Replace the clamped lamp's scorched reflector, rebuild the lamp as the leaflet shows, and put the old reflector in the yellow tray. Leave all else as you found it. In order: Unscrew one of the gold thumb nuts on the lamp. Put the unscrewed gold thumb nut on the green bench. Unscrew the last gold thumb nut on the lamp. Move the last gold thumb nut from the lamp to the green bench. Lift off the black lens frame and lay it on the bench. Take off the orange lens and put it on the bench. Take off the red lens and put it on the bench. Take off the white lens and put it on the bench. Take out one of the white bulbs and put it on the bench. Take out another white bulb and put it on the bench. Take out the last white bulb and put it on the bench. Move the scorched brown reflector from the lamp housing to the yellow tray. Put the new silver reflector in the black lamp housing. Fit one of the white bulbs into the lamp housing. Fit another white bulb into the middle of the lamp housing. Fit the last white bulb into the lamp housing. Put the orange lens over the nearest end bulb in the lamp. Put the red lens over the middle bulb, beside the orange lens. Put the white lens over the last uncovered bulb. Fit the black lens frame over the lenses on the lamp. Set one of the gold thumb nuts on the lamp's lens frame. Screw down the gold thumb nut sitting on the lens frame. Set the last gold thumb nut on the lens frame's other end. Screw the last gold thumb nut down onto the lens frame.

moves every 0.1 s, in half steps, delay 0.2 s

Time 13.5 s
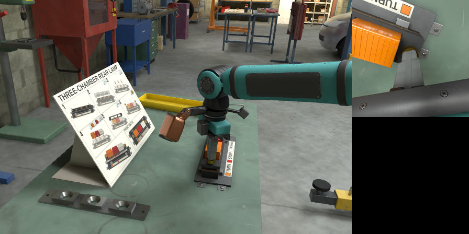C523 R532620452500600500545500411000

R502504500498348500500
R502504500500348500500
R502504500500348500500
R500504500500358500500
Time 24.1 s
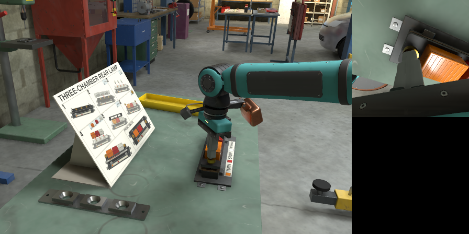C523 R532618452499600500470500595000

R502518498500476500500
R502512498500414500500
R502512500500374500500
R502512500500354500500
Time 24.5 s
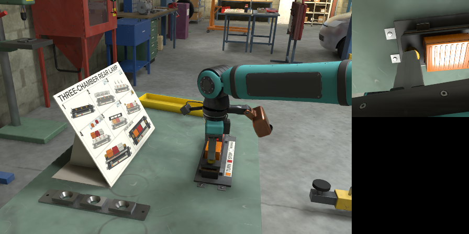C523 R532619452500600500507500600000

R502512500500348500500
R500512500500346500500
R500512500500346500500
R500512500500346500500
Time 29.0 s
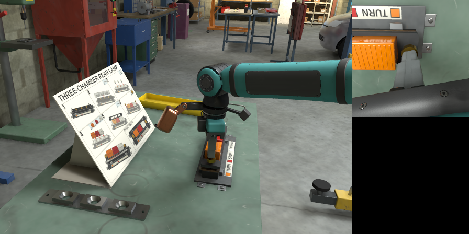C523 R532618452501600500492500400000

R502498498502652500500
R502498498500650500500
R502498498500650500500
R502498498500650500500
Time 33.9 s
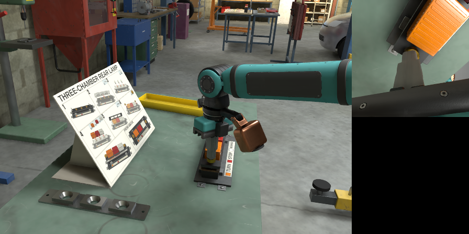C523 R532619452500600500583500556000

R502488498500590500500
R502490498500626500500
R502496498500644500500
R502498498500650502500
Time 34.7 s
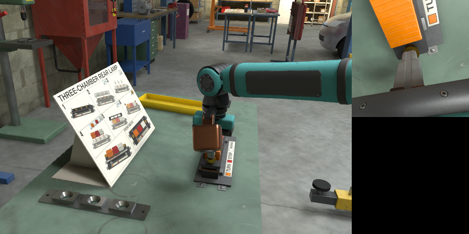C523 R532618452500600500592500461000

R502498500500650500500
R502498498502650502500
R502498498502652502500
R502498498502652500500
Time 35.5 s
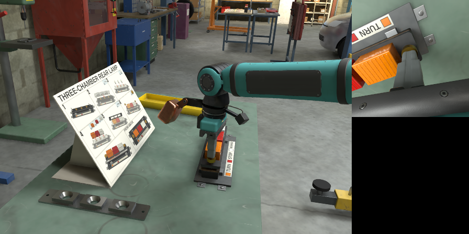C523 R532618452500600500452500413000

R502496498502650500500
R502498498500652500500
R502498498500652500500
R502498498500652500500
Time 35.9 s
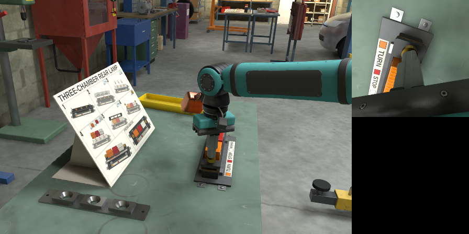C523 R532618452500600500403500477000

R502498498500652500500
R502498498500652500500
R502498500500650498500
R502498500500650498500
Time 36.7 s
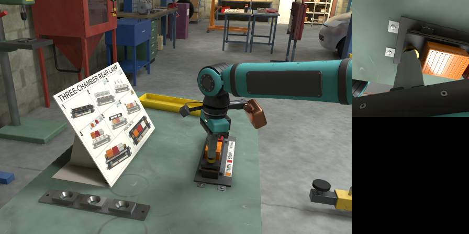C523 R532618452500600501487499599000

R502512498498416500500
R502512498500374500500
R502512500500354500500
R500512500500348500500
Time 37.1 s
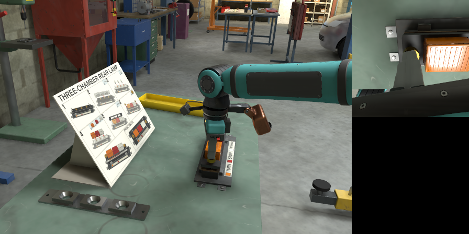C523 R532619452500600500494500600000

R500512500500346500500
R500512500500346500500
R500512500500344502500
R500512500500344502500
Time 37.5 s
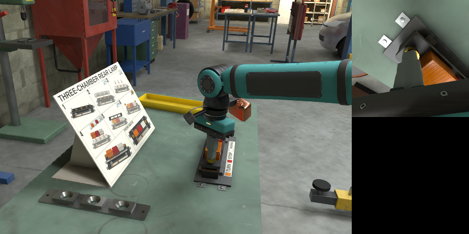C523 R532619452500600500432500573000

R500512500500346502500
R498514500500346502500
R498514500500346502500
R498514500500346500500
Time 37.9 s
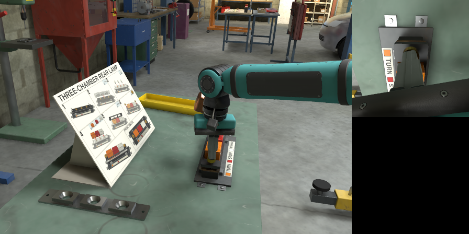C523 R532619452500600500401500487000

R498514498500346500500
R498514498498346500500
R498514498498346502500
R498514498498346502500
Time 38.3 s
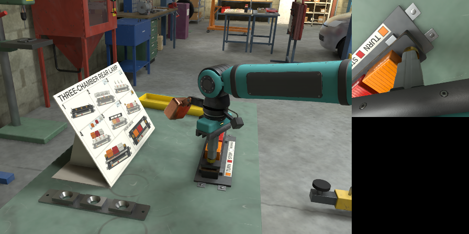C523 R532619452501600501443501418000

R498514498498346502500
R498514496498346500500
R498514496498346500500
R500514496498346500500
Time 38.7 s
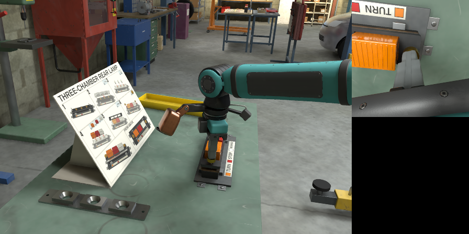C523 R532619452500600501523501403000

R500514496498346500500
R500514496498346500500
R500514496498346498500
R500514496498346498500
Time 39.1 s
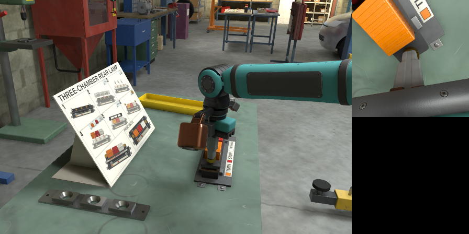C523 R532619452500600501587501451000

R500514496500354498500
R502514496500392500500
hold
R502514498498472500500
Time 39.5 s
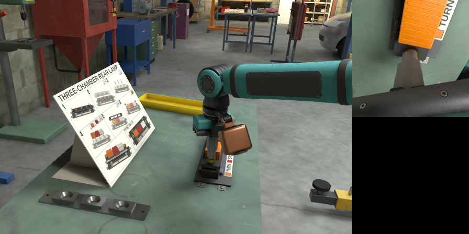C523 R532619452500600500597500522000

hold
hold
hold
hold
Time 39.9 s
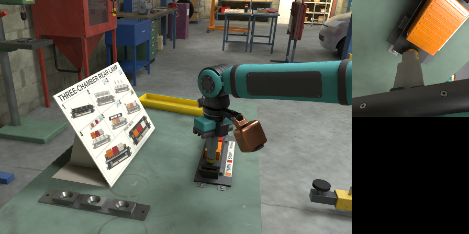C523 R532619452500600500583500556000

R502492498
R504474498500506500500
R504470498500544500500
R504472498500586500534
R502486498500620500500
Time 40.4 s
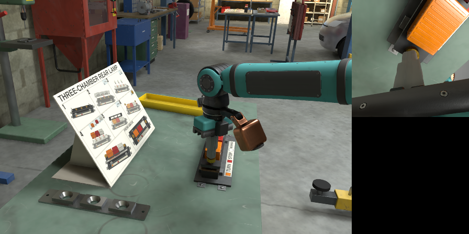C523 R532617452500600500584500555000

R502494500500636500500
R502496500500642500500
R502496498500642502500
R502498498500642502500
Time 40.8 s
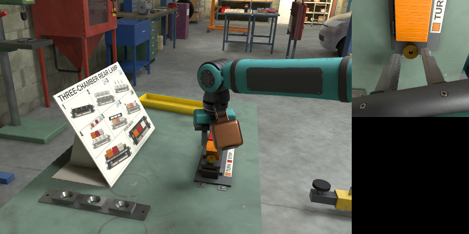C523 R532615452501600500600499495034

R502498498500644502500
R502498498500644500500
R502498498500644500500
R502498498502642500500
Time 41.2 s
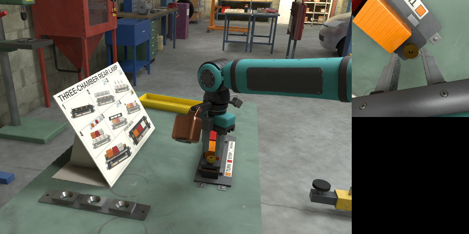C523 R532615452500600500574500432034

R502496498502642500500
R502496498502642500500
R502496498502644500500
R502498498502644500500
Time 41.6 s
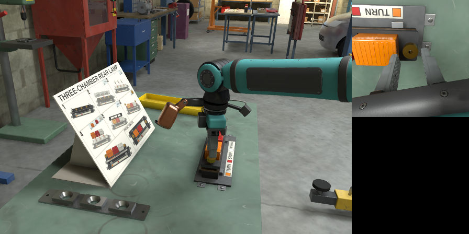C523 R532615452501600500494500400034

R502498498502644500500
R502498498502642500500
R502498498502642500500
R502498500500642500500
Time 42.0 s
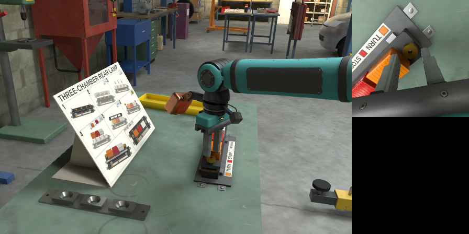C523 R532615452500600500424500435034

R502500498500636500500
R502510498500600500500
R502522496
R502532496
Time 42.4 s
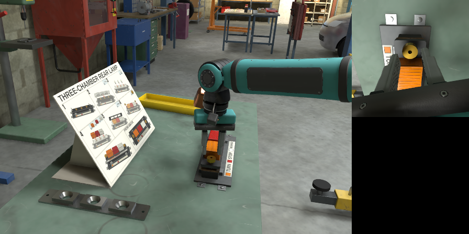C523 R532615452500600500400500506034

R502536496
R502528498
R502516498
hold
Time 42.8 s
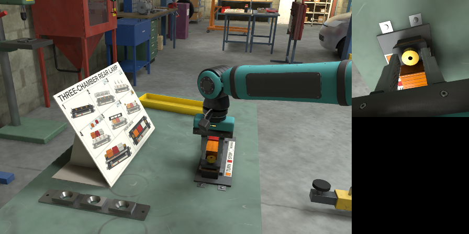C523 R532620452500600500402500522034

hold
hold
R502498498500500500493
hold
R502498498500502500493
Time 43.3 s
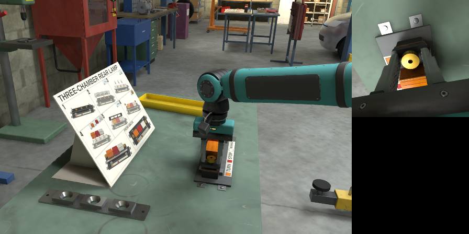C523 R532622452500600500402500521034

hold
hold
hold
R502498500500500500493
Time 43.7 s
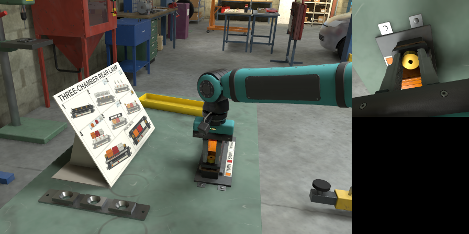C523 R532622452500600500402500522024

R502498500500500500504
hold
hold
hold
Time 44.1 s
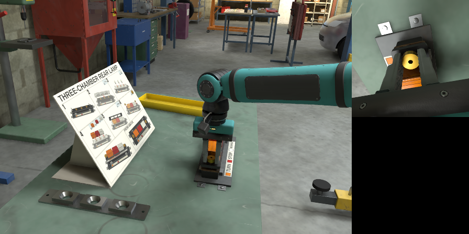C523 R532622452500600500402501522023

R502498498502500502504
hold
hold
R500498498500500500500
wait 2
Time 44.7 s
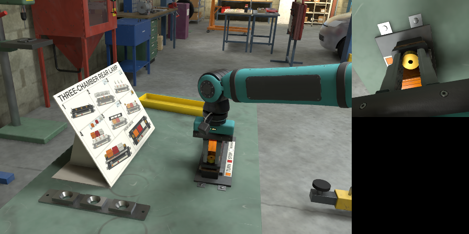C523 R532622452500600500402500522023

hold
R502492498
R502482498
R504468496
R507460489
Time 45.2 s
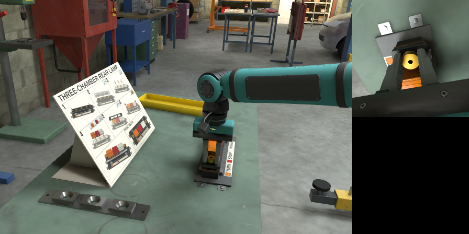C523 R532622452500600500402500522023

R523468466
R537484441
R550514420
R557542410
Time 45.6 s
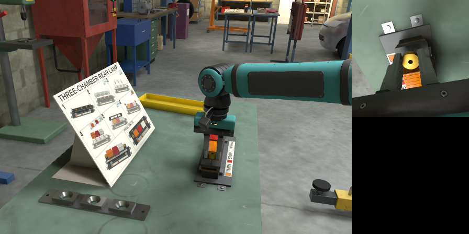C523 R533617450500600500402500522023

R557566412
R553578418
R544578431
R534572447
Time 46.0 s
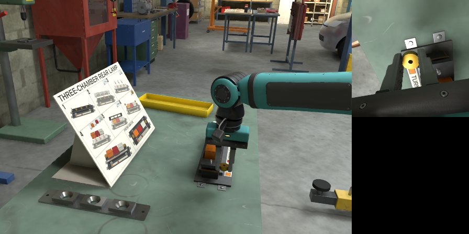C523 R540622437500600500403500522023

R523556466
R513540483
R507522492
R504512498500500500519
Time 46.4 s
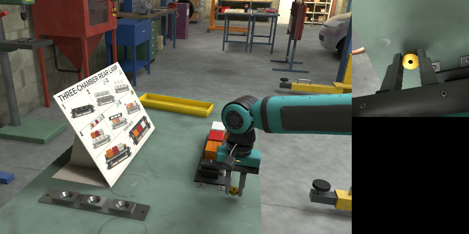C523 R546634428500600500402500522023

hold
hold
R502500500
hold
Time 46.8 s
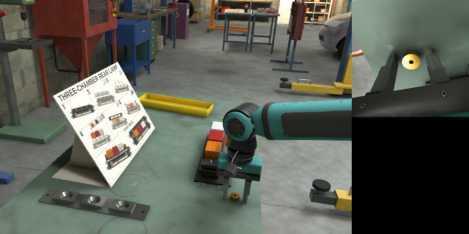C523 R547637427500600500402500522042

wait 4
R500500502
hold
hold
R502500500
hold
hold
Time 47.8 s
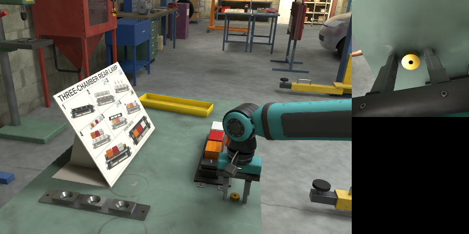C523 R547637427500600500402500522042

R502484500
R502466502
R501434510
R502412524500502500500
R502400552500506500500
R502402580500510500508
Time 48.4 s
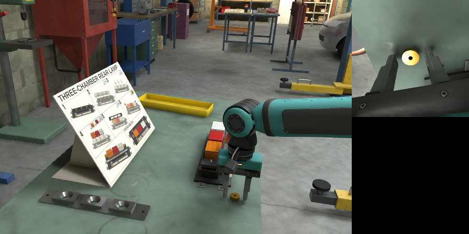C523 R547633427500600500402500522042

R500414606500514500500
R500428622500514500500
R502444633500516500500
R501456639500516500500
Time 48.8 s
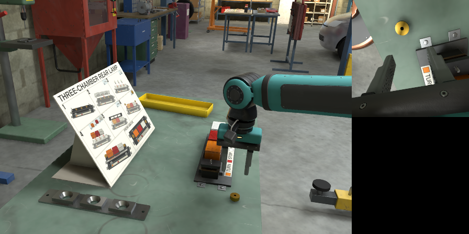C523 R547618438500600500404500526050

R503466643500518500500
R503474645502518498500
R503482645502518498500
R501486646502518498500
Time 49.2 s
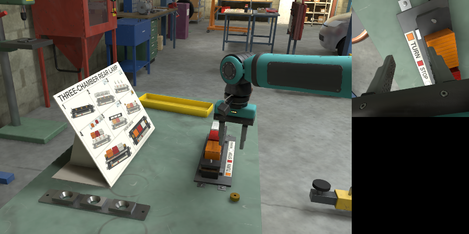C523 R547611456500600499406500534050

R501492646500518500500
R501498646500518500500
R501504644502518500500
R501508643502518500500
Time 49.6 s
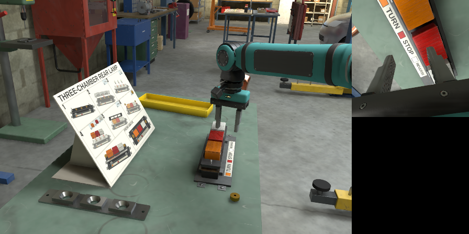C523 R547608482500600499410500544050

R501514637502516500500
R502518627502516500500
R502522598502512500500
R503524568502508500500
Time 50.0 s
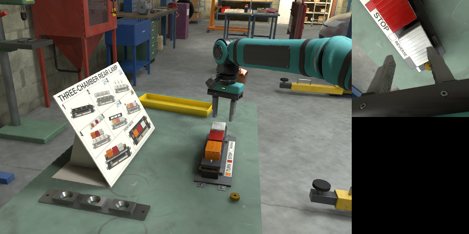C523 R547609505500600499415500553050

R501518536
hold
hold
hold
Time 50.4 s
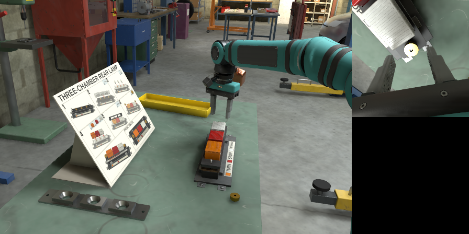C523 R547613518500600500418500557050

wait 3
R504496496
hold
hold
R502496498
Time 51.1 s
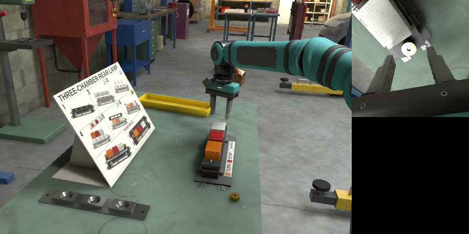C523 R547613519500600500418500557050

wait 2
R502506498500502500484
R502516498
R502532498
R504542498
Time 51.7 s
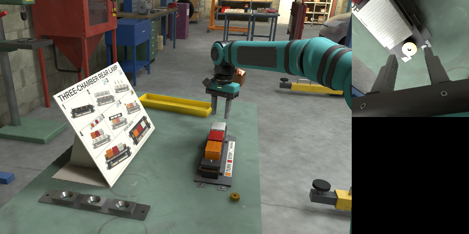C523 R547614519500600500418500557034

R504542498
R504536498
R502524498
hold
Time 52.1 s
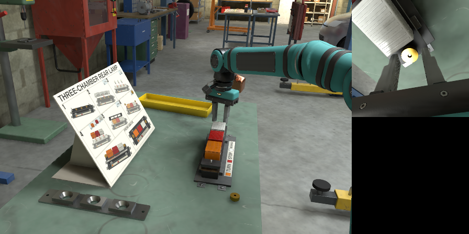C523 R547620519500600500418500558034

hold
R502500498
R502498500500500500466
hold
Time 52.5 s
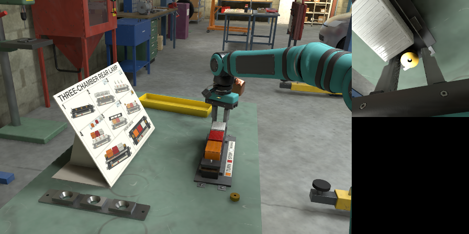C523 R547623519500600500418500558034

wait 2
R500498500500498500500
R500498500500486500500
R500498500500470500500
R500498500500458500500
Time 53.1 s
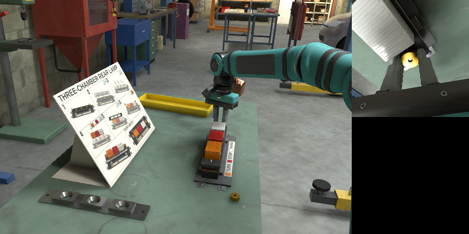C523 R547623519500600500418500558023

R500498500500452500500
R500498500500452502500
R500498500500452502500
R500498500500450502500
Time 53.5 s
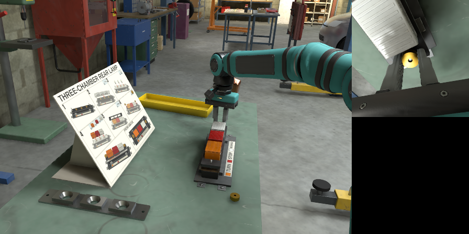C523 R547623519500600500410501543023

R500498500500450500500
R500498500500450500500
R500498500500452502500
R500498500500452502500
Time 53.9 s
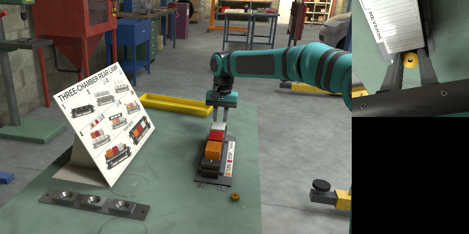C523 R547623519500600500402501518023

R500498500500454502500
R500498500500466502500
R500498500500480502511
hold
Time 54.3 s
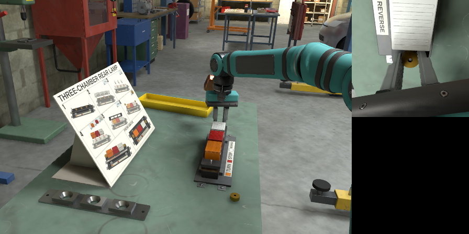C523 R547623519500600500400500492023

hold
R502496498500500500500
R502494498
R502482498
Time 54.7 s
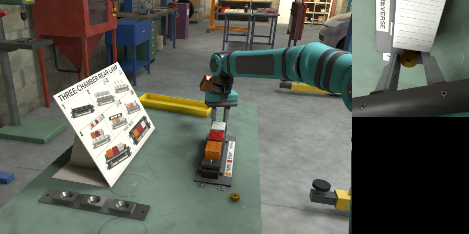C523 R547623519500600500401500483034

R502466496
R502454496
R502450496500506500500
R502462498500538500500
